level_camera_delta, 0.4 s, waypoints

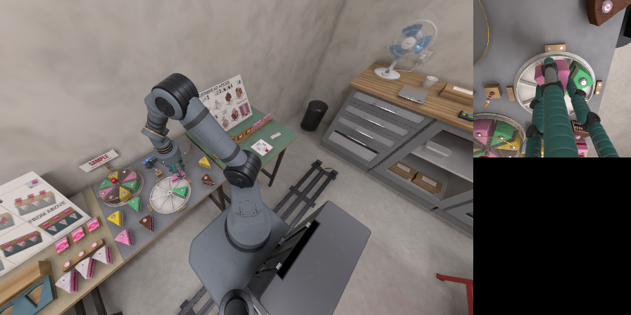R -298 701 425, -1 100 0, 100 1 -9, 39. Base. Camera 800, 0 80 60, 100 0 0

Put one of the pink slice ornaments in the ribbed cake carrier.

R494534480499521500490 B500501500
